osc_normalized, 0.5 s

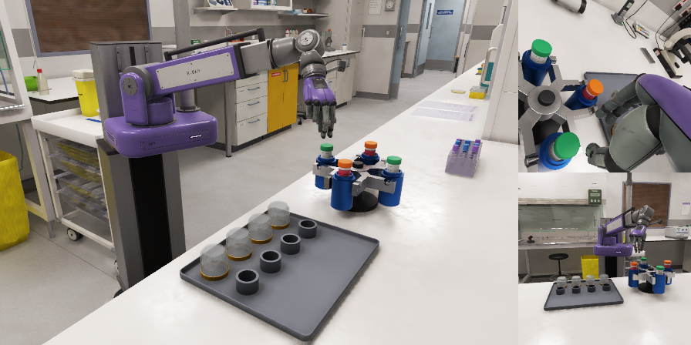R 585 282 193, 1 1 -100, 90 -43 0, 34, tips 15 22 122, 24 71 123, 6 72 123, -7 29 65, -17 31 57. Base. Camera 1284 -374 454, -78 51 -37, 55 84 0

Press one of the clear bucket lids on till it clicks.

[0.206, -0.590, -0.237, 0.000, 0.000, 0.000, -0.31, 0.000, -0.078, 0.000, 0.000, 0.080, 0.000, 0.000, 0.078, 0.000, -0.005, 0.008, 0.059, -0.011, 0.011, 0.077, 0.000, 0.000, 0.000]
